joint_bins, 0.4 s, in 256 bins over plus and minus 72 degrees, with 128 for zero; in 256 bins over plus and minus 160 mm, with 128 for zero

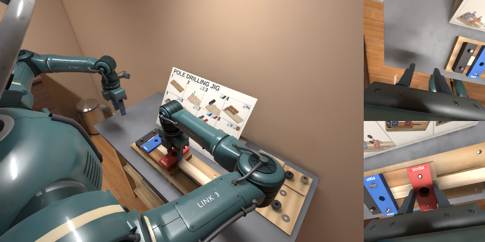R joints 82 19 -93 103 -99 86 -96, 396 -13 75, 0 0 -100, 1 -100 0, 45. L joints 99 73 -100 123 -88 88 -130, 364 305 142, -1 0 -100, 1 -100 0, 47. Torso joints 412. Base. Camera 120 -338 618, 53 53 -66, 70 -72 -2

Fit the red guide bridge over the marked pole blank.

127 128 127 128 127 127 128 82 128 128 128 128 128 128 128 108 128 128 128 128
